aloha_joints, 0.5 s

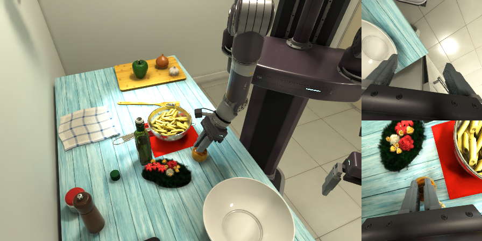R joints -13 19 84 87 -131 36 15, 313 -232 63, 33 -38 -86, -76 -65 0, 14. L joints 0 32 13 104 0 30 0, 449 189 230, 0 0 -100, 0 100 0, 94. Torso joints 785. Camera 879 -67 757, -66 -28 -69, -40 92 1
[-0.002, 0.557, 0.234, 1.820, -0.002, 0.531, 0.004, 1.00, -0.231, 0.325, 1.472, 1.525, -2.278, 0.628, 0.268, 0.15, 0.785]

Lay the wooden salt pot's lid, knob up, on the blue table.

[-0.002, 0.556, 0.234, 1.820, -0.002, 0.532, 0.003, 1.00, -0.459, 0.271, 1.330, 1.666, -2.018, 0.577, 0.213, 0.00, 0.785]
